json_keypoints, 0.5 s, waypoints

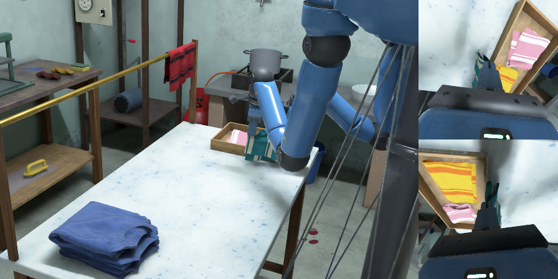R 354 -70 126, 28 6 -96, -56 82 -11, 3. L 448 2 128, 20 -13 -97, 55 -80 22, 3. Base. Camera -500 1269 759, 62 -68 -39, -72 -69 5
{"right": {"points": [320.4, -76.6, 241.2, 360.4, -78.8, 127.5, 347.9, -60.3, 125.0]}, "left": {"points": [423.6, 17.5, 244.2, 454.2, -7.1, 130.3, 441.6, 11.3, 125.2]}, "base": [0.0, 0.0, 0.000]}

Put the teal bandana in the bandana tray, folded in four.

{"right": {"points": [298.3, -108.5, 241.9, 334.1, -111.7, 126.9, 326.6, -93.1, 125.8]}, "left": {"points": [419.2, -38.5, 244.6, 444.2, -63.7, 129.5, 436.9, -45.5, 125.7]}, "base": [-0.1, 0.1, 0.000]}
